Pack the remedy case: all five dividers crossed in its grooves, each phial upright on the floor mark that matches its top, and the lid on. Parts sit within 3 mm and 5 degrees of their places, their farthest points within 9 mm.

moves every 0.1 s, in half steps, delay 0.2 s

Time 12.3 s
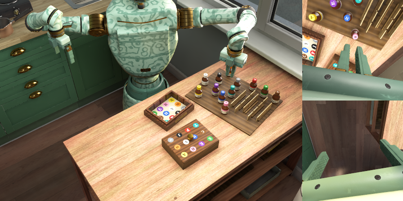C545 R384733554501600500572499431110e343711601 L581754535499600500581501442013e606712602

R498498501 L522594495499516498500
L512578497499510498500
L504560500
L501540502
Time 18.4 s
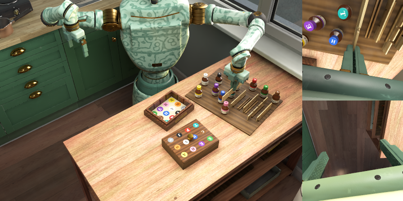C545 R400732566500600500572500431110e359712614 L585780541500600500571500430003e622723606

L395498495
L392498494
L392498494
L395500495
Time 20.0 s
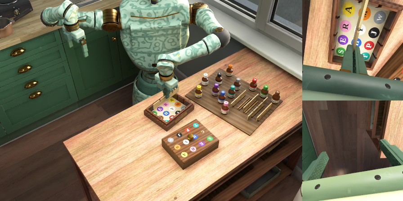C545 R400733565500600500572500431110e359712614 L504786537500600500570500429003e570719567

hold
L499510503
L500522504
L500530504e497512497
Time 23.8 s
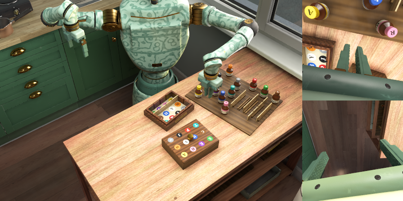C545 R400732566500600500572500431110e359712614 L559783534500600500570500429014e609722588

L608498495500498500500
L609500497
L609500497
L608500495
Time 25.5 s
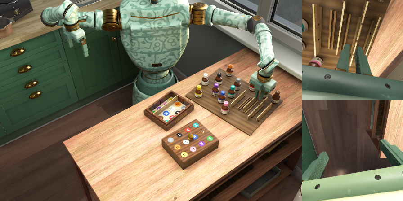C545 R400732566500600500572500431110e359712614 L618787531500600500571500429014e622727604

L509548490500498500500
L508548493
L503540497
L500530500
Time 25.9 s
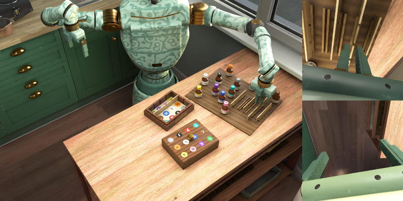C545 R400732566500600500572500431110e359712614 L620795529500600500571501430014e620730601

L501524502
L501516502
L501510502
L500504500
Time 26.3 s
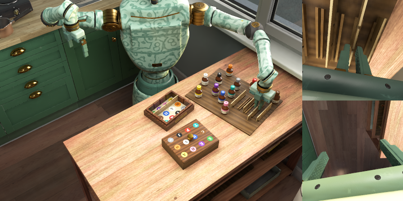C545 R400732566500600500572500431110e359712614 L620802529500600500571500430014e620734600

hold
hold
L501498502499500498486
L501500502
L501500502500500500500
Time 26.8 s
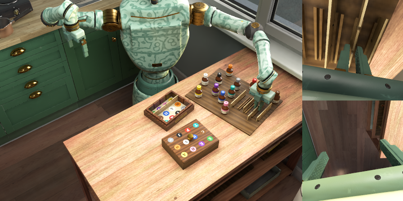C545 R400732566500600500572500431110e359712614 L620803528500600500571500430014e619734600

hold
L500500500
hold
hold
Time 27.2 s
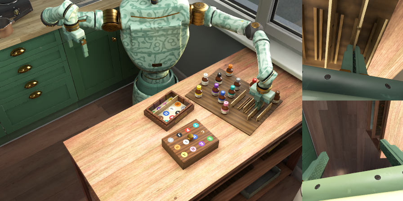C545 R400732566500600500572500431110e359712614 L620803529500600500571500430003e620734600

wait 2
L500488500
L500472500
L498444501
L494424502
L475418502
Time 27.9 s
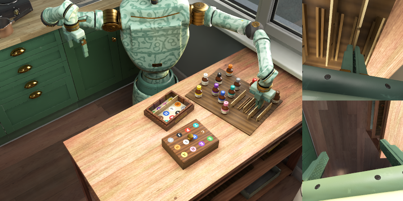C545 R400733565500600500572500431110e359712614 L620799528500600500571500430003e620733600

L451426501
L425446500
L403468500e489478483
L392486501e485482478
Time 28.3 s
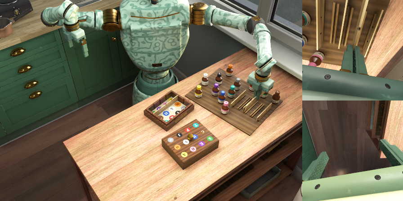C545 R400732566500600500572500431110e359712614 L613782529501600499571499430003e620727602

L390494501e481484473
L386498501
L389500502501502502500
L390500501
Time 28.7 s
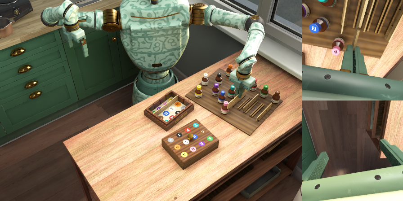C545 R400732566500600500572500431110e359712614 L589780529501600500571499430003e617723597

L390498501
L390498499
L388498500
L390500501
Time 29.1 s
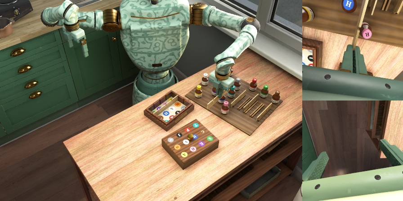C545 R400732566500600500572500431110e359712614 L565780529500600500571500429003e610721589

L390498501
L389498502
L390500501
L390504501
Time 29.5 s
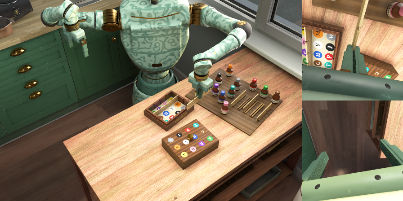C545 R400732566500600500572500431110e359712614 L541780529500600500571500429003e598719579

L394508500
L414516500498502501500
L435526500
L463526500
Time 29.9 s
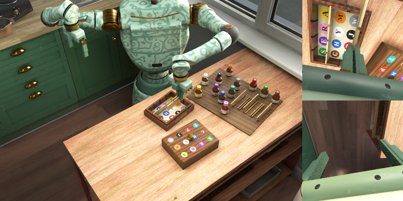C545 R400733565500600500572500431110e359712614 L518781530500600501570500429003e581718570

L485522500
L496512502
hold
hold
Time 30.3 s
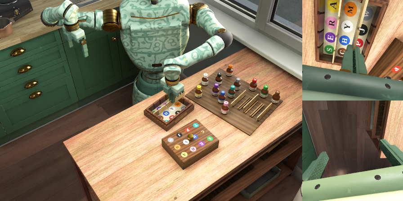C545 R400733565500600500572500431110e359712614 L511786530500600500570500429003e573721567

hold
L502508499
L502520499e495504498
L503530501e494512496
L503530501499500498500
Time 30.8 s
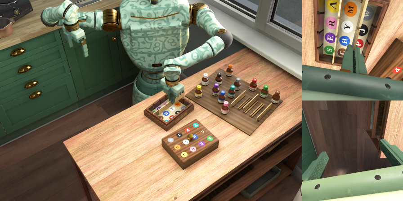C545 R400732566500600500572500431110e359712614 L511787530500600500570500429003e573722567

L503532501
L501530502
L501530502
L503532501
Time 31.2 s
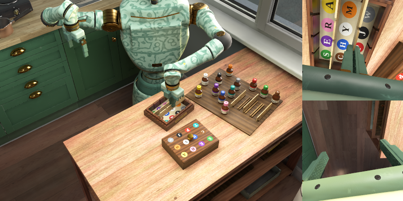C545 R400733566500600500572500431110e359712614 L511794530500600500570500429003e572725566

L503532501
L501528502
L501522502
L502514499
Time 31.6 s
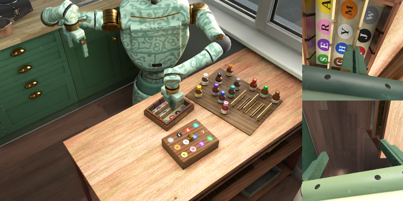C545 R400733566500600500572500431110e359712614 L511800530500600500570500429003e572729566

L503510501
hold
hold
hold
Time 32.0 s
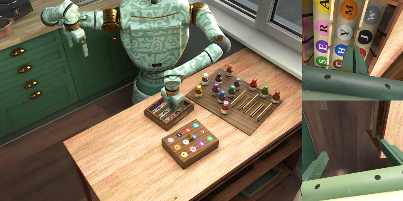C545 R400732566500600500572500431110e359712614 L511802530500600500570500429003e572730566

L503506501502500499511
L503502501
L500498500
L498492501
L499484503
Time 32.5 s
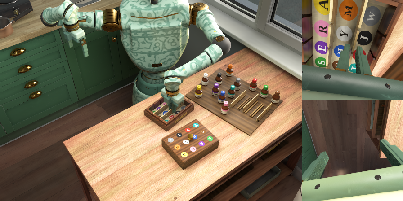C545 R400733565500600500572500431110e359712614 L511803530500600500570500429014e572730566

L501472502
L507450501
L515432505
L539430510
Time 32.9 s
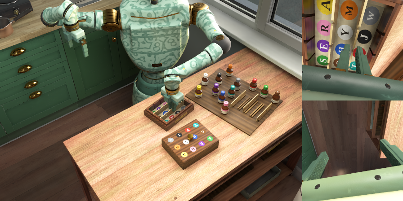C545 R400732565500600500572500431110e359712614 L511800530500600500570500429014e572728566

L562442516
L586462519
L599480525
L604492527
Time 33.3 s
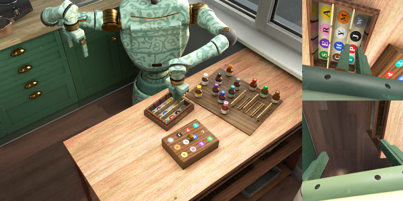C545 R400733566500600500572500431110e359712614 L519786532500600500570500429014e580720569

L604498527500498500500
L606502528
L606502528
L606500526502500499500
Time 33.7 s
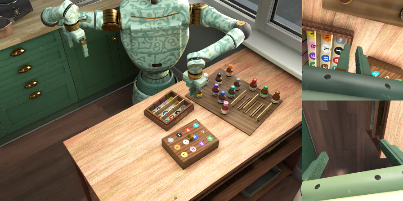C545 R400733566500600500572500431110e359712614 L541783536500600499571499429014e599719580

L606500526
L606502526
L604502527
L603502525502498499500
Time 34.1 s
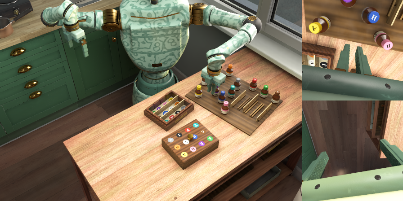C545 R400733566500600500572500431110e359712614 L564783542500600500571500429014e615721594

L599502525
L584506522
L568508518
L543512511
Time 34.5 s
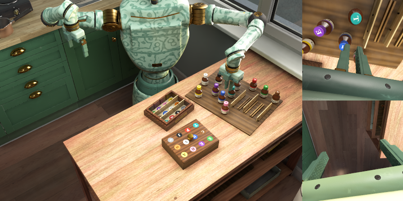C545 R400732566500600500572500431110e359712614 L586784547500600500571500430014e624725609

L522512506
L510508503
hold
hold
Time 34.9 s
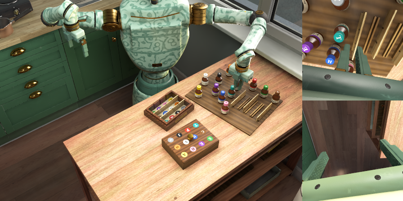C545 R400732566500600500572500431110e359712614 L596786549500600500571500430014e627727615

hold
L502508499
L505520496
L510536492
L511548489e496508491
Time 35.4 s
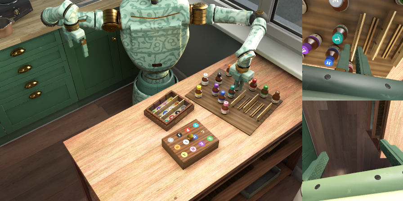C545 R400732566500600500572500431110e359712614 L597787549501600500571500430014e627727615

L508546493498500501500
L503538497
L503532501
L500522500
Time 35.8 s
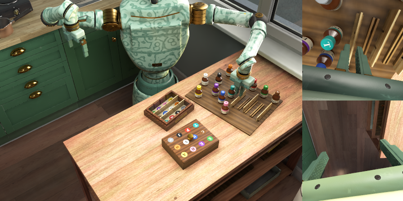C545 R400732565500600500572500431110e359712614 L599796547500600500571500430014e626729614

L500516500
L500510500
hold
hold
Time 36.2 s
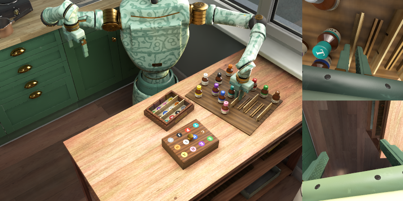C545 R400732566500600500572500431110e359712614 L599802547500600500571500430014e626731613

L499498503500500500486
hold
L500500500
hold
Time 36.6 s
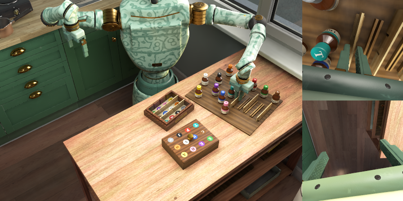C545 R400732566500600500572500431110e359712614 L599803547500600500571500430008e626731613

hold
hold
L501488502
L501474502
L498448501
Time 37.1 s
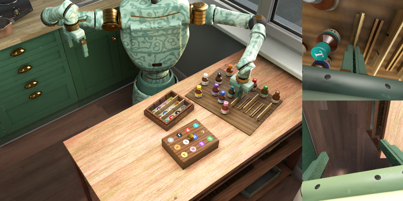C545 R400732566500600500572500431110e359712614 L599803547500600500571500430002e626731613

L496428500
L483422496500504500500
L465428493501508502500
L443444488500520500500
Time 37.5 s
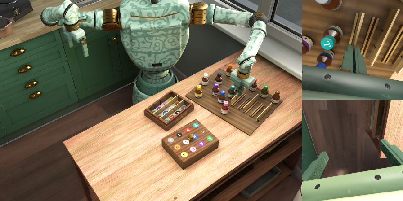C545 R400732566500600500572500431110e359712614 L599792547500600499571500430002e627728614

L429464484500530500500
L424482483500536500500e473480450
L427492484500538500500
L429496486500538500500
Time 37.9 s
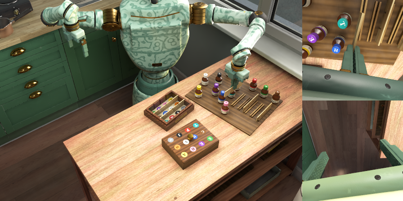C545 R400732566500600500572500431110e359712614 L588780545500600499561500421002e624724608

L428498486501538502500
L427498484501536502500
L429498484500536500500
L429500484498538501500
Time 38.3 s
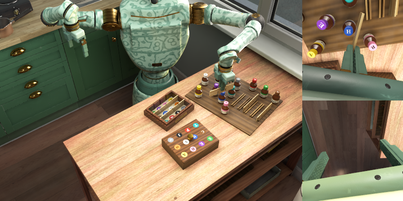C545 R400733566500600500572500431110e359712614 L572779541500600500536500407002e618722598

L429500486498538501500
L429498486500536500500
L429498486501538502500
L427500484499538503500
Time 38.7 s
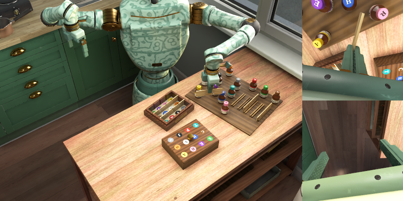C545 R400732566500600500572500431110e359712614 L556780538500600500508500400002e609722588

L429500484498538501500
L429498486500538500500
L429498486500536500500
L427498484498536501500
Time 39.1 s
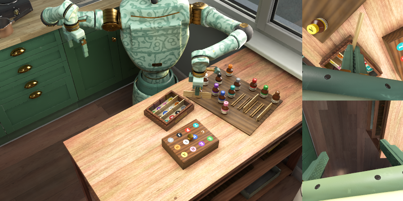C545 R400732566500600500572500431110e359712614 L540779535500600500480500402002e598723579

L429500486498538501500
L429500486498538501500
L427500484498536501500
L420502483500534500500
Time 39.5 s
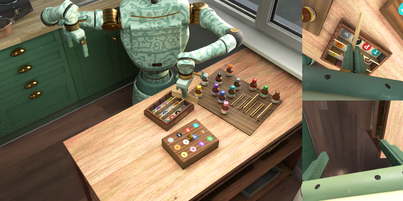C545 R400732566500600500572500431110e359712614 L525779531500600500453500412002e586725571

L417508482500532500500
L427518484498522501500
L443526488498510501500
L465526495
